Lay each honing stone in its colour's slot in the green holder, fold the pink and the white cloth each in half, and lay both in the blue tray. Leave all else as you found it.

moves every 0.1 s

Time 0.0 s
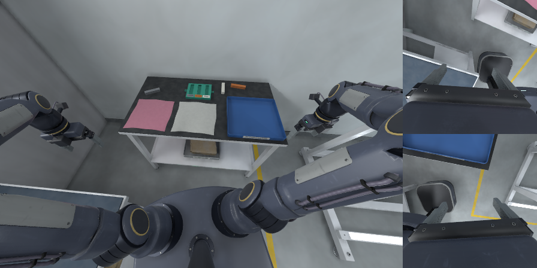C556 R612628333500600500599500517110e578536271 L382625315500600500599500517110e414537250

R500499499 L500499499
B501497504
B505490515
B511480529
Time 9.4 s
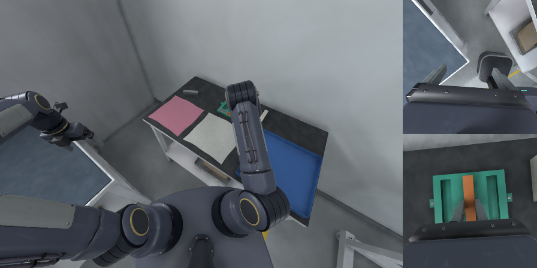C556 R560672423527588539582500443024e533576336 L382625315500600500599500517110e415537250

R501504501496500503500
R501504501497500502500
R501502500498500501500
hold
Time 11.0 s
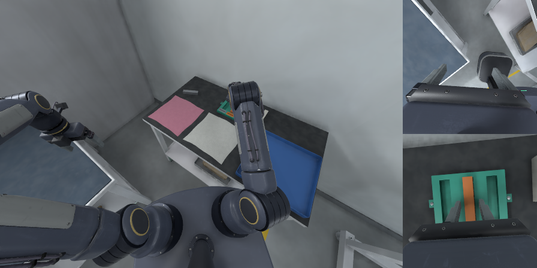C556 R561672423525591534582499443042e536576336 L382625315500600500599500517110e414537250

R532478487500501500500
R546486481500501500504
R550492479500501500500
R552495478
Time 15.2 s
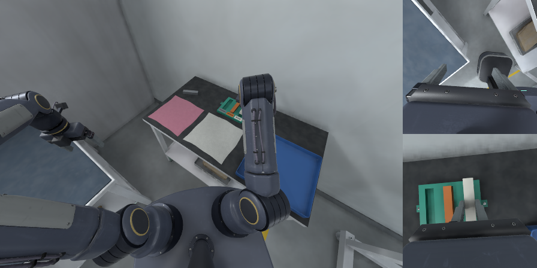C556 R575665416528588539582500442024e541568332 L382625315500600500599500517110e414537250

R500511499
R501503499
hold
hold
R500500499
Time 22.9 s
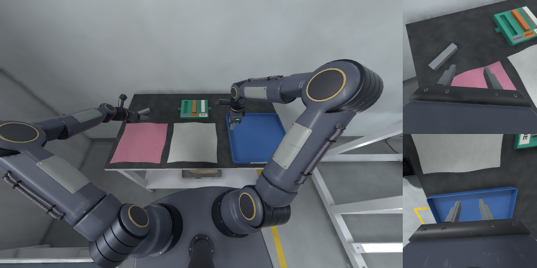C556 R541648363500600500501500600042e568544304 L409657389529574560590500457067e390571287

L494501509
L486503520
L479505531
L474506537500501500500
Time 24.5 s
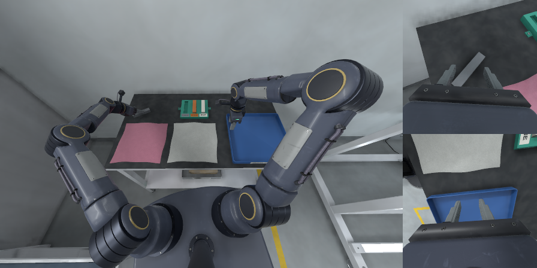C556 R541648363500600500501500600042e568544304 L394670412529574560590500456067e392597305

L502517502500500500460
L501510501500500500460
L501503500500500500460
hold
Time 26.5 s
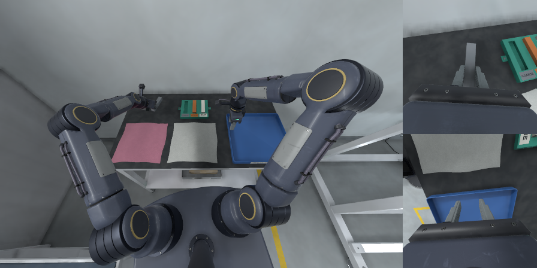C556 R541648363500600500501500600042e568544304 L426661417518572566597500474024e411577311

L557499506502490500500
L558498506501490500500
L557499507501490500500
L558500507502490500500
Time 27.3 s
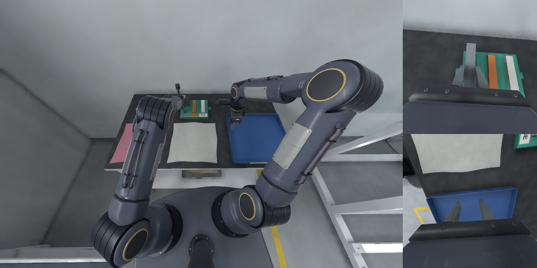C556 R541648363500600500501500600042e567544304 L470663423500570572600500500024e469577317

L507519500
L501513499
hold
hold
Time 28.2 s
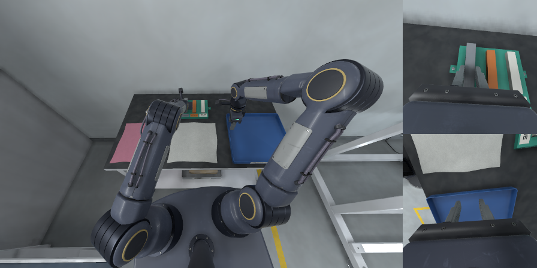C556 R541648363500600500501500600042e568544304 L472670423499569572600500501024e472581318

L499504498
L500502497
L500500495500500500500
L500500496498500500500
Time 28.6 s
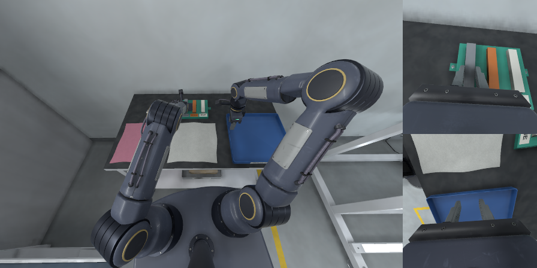C556 R541648363500600500501500600042e568544304 L472671422499570572600500501024e472581318

L499502498496500500500
L499503499495500500500
L499504500496500500500
L499503500
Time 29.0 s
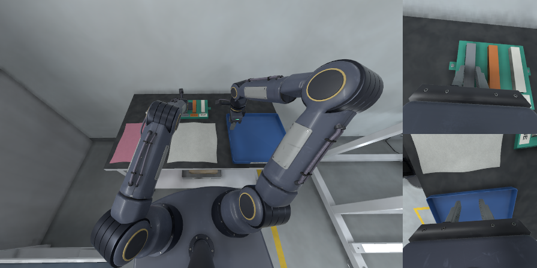C556 R541648363500600500501500600042e568544304 L472673422499574567600500501024e471583319

hold
L500499499500500499500
hold
L499498499500500500518
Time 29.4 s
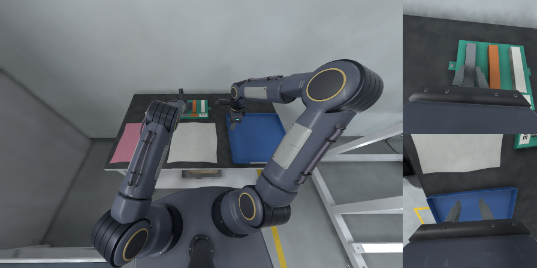C556 R541648363500600500501500600042e568544304 L472673422500575567600500501024e470583319

L499499499
hold
hold
hold
hold
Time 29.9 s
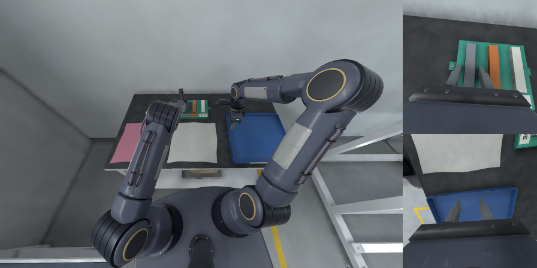C556 R541648363500600500501500600042e567544304 L472673422499574567600500501042e470583319

hold
R491500498 L498491498
R478503498 L494479495499502500500
R464505497 L482476486495509500500
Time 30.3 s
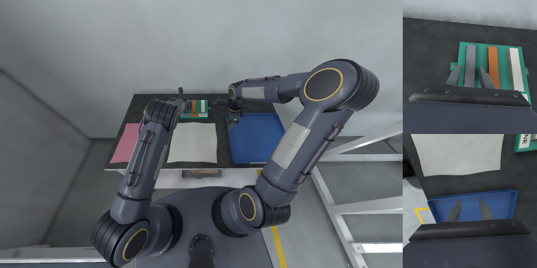C556 R537649363500600500501500600042e566544305 L471669421500575566600500500042e468580318

R454507497500499500500 L465485474491517501500
R449507496 L455492467490522501500
R448507496 L454496464490524502500
R447508496 L453498462489524503500
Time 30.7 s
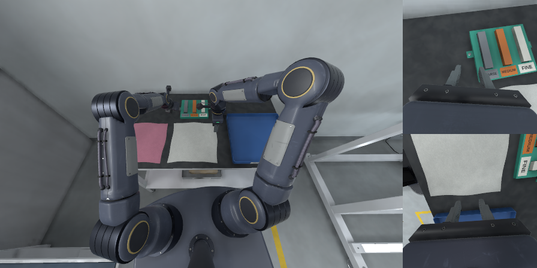C556 R517652361500600500500500600042e556547312 L455665409516583553596500471042e438569315

R446509496500499500500 L451499461489525504500e443498485
R446508496 L450500462490525505500
R447508496 L451500462490524506500
R447508497 L449500462490524507500
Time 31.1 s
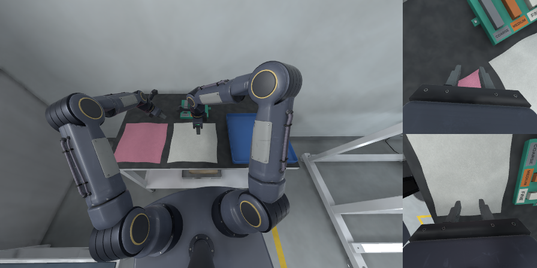C556 R493656360501600500499500600042e541552318 L434665393524591533580500439042e417568308

R449508497501499501500 L450500463491524508500
R447508496 L448500462492524509500
R448508496 L450499463493524509500
R448509496500499500500 L449499463494524509500
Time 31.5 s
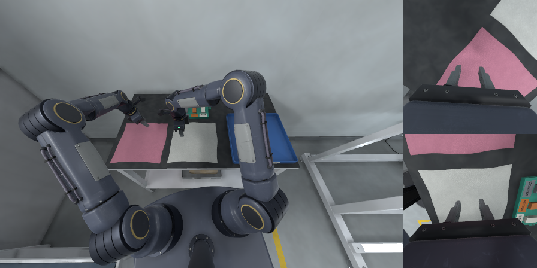C556 R473659359500600500499500600042e525559321 L415665379522596516557500418042e407568302

R450509497 L449499464495523510500
R452510497 L447500464495523511500
R456511497 L449501466496523511500
R464513497 L457504470498520510500
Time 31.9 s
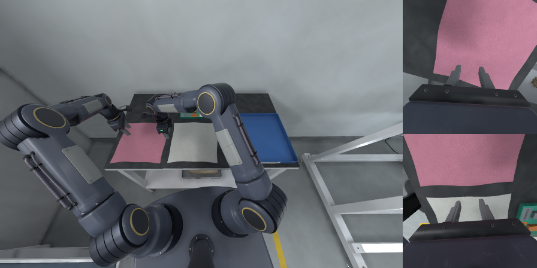C556 R452664358501600500498500600042e509569322 L393665364511599503526500403042e401566296

R474515498500499501500 L467507476499516508500
R484517499 L479513485499511505500
R492520499 L488520491499506503500
R497521500 L495523496500502502500
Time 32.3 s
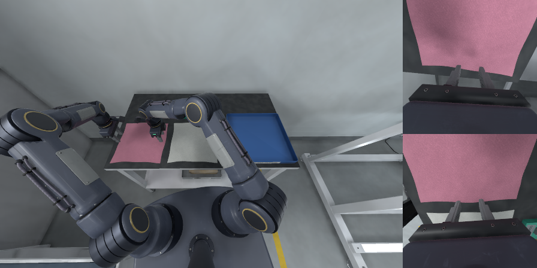C556 R441671357500600499497501600042e502577323 L380670356501600500504500400042e398567294

R500521500 L499523498
R501514499 L501515499
R501505499 L501506499
R501500499
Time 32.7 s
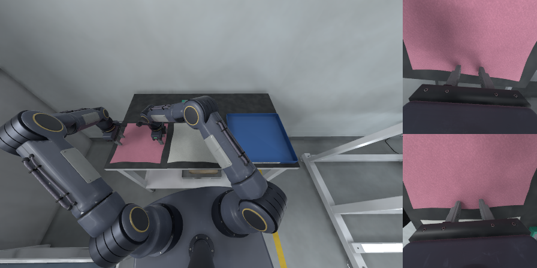C556 R441678357500600500497500600042e501581324 L379678355500600500503500400042e397571295

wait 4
R502499499 L502498500
hold
L501499500
hold
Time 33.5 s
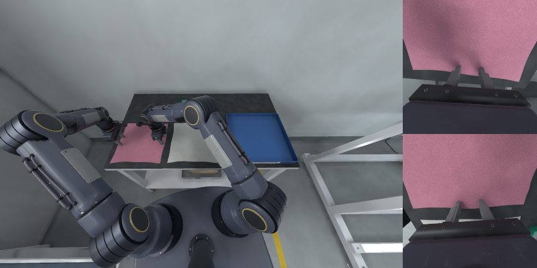C556 R441678357500600500497500600042e501581324 L379678355500600500503500400042e397571296

hold
R503499496501502500500 L498499501500503500500
R504499494501504500500 L495499502500505500500
R503499495
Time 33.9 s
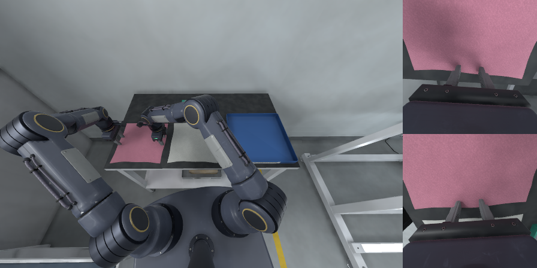C556 R442678356500600501500499600042e501579323 L378678356500600500499500400042e396572296

hold
hold
hold
R501500499
R501501499499501500500 L500501500
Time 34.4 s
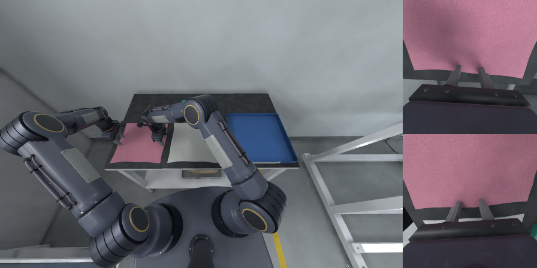C556 R442679355500600500501500600042e501579323 L378678356500600500499500400042e396572296

R501502500 L500502500501500500500
R501503500 L501502499
R502503499 L501501499
R502504499 L501502499
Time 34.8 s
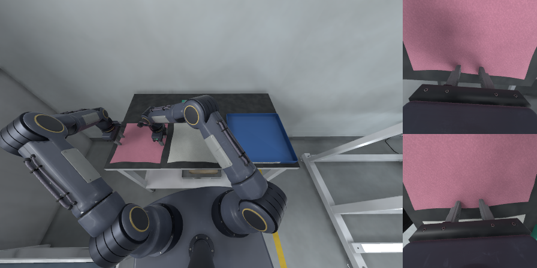C556 R442680356500600500501500600042e501580323 L378680356500600501499501400042e396573296

R502504499500500500490 L501503499500500500490
R502503500 L501503500
R502503500500500500490 L501503501500500500490
R502503501500500500490
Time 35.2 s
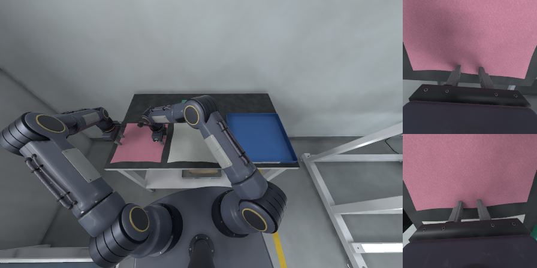C556 R442680356500600500501500600033e501580324 L377680356500600500499500400042e396573297

R502503501500500500490 L501502502
R501503501500500500490 L501502502500500500490
R502503501500499500490 L501502502500500500490
R502503501500499500492 L501502502501500500490
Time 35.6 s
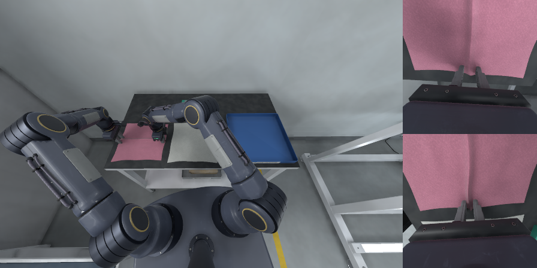C556 R442679357499600500501500600009e501581324 L377680357500600500499500400023e396574297

R502503501500500500492 L501502502500500500490
L501502501500500500490
R502503500 L501502501500500501491
R502503500500500499495 L501502500500500501493
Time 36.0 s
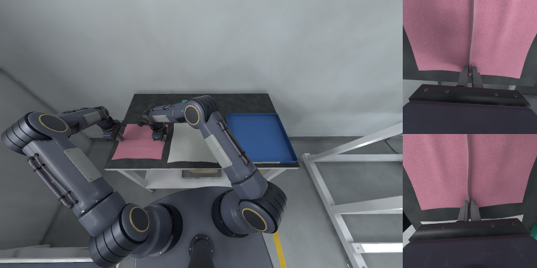C556 R442679357499600500501500600005e501581324 L377680358500600500499500400009e396574298

L501502499500500500500
hold
L501502499500500500495
L501502499500500500497
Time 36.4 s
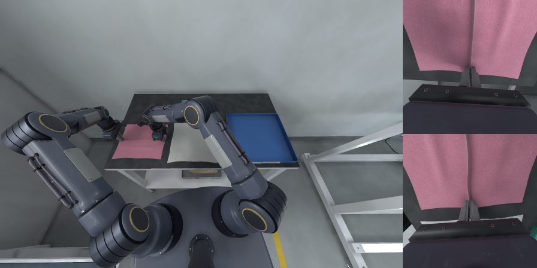C556 R442679357500600500501500600002e501581324 L377680358500600500499500400002e396574298

hold
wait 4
R502489505 L501487504
R502473510 L501472509
R501459514 L502458514
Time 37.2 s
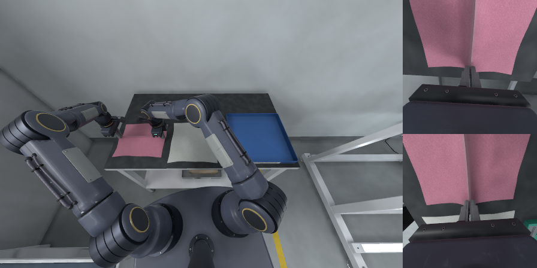C556 R442672360500600500501500600002e502579324 L378672360500600500499500400002e397572297

R501452516 L502452516
R501450516 L502450517
R501451516 L501451516
R501459512 L501459511
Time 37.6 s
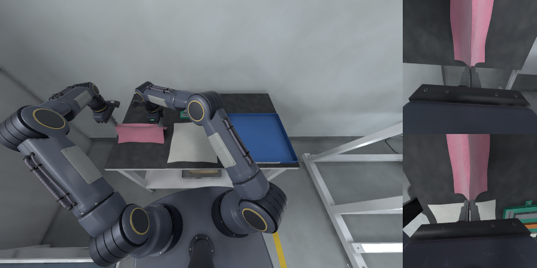C556 R442652367500600500501500600002e504575323 L378651368500600500499500400002e401568296

R501471506 L502471506
R501499493 L501499494
R500524483 L501523483
R500534476 L500533476
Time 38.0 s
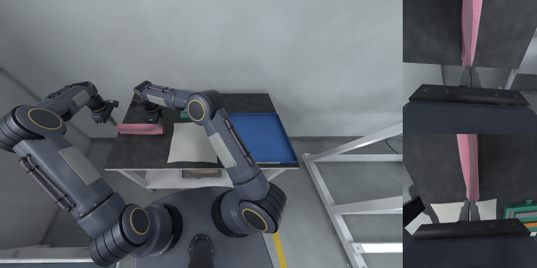C556 R442652365500600500501500600002e504573322 L378652365500600500499500400002e401566295

R501530475 L500530475
R502526474 L501527474
R501524474 L501524473
R500522473 L501521473
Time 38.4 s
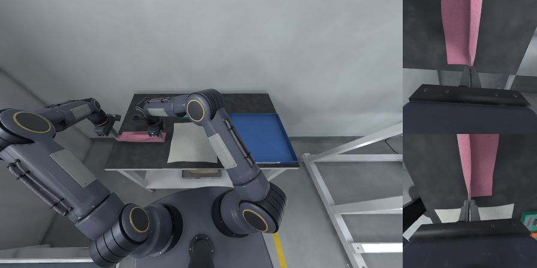C556 R442666353500600500501500600002e504571320 L378666353500600500499500400002e398564290

R501521473 L500520473
R501521473 L501521472
R501521472 L501521472
R501519475 L500518476
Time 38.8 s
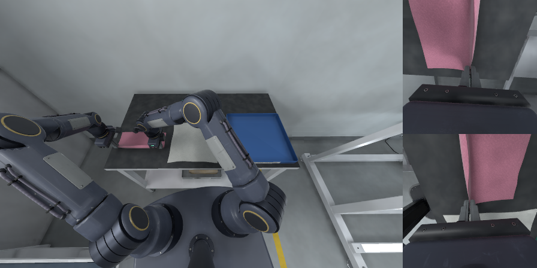C556 R442675341500600500501500600002e501571318 L378675342500600500499500400002e396563286

R501515479500499500532 L500515479500500500532
R501508486 L501508486
R501502493 L501502492
R501499495 L501499495
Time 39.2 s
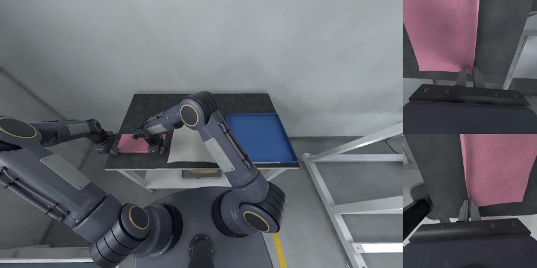C556 R442678336500600500500500600011e500571316 L378678337500600500499500400021e395563285

R501499495 L501499496
R500499495 L501498495
R500499496 L501498495
R501499497
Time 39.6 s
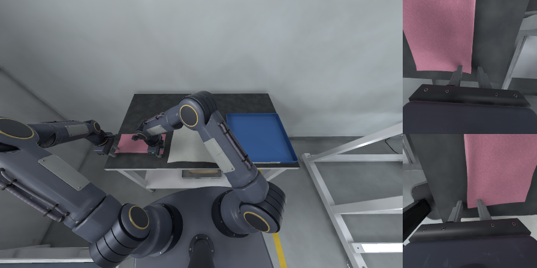C556 R442678335500600500500500600034e499570315 L378678335500600500499500400034e395562284

hold
hold
hold
R501484500 L501484499
R505470500 L505470500
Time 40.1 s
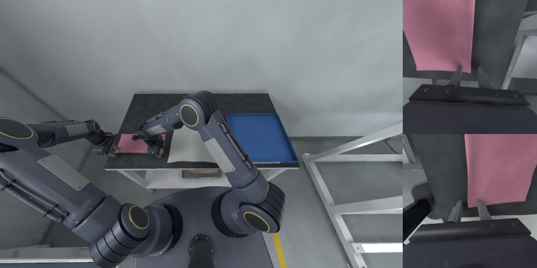C556 R442676335500600500500500600034e500569315 L378676335500600500499500400034e395561282

R522467504 L523467505
R540474510500500500508 L541475511500500500508
R553484515 L553484514
R556494515 L556493514499499500500
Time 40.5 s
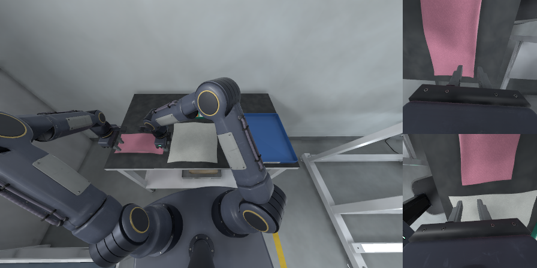C556 R456665339500600500500500600034e513558315 L392665339500600500499500400034e402554281

R557498516 L558498514
R557499516500499500500 L558500514
R559500516 L559500515
R558500515 L558499515500499500500
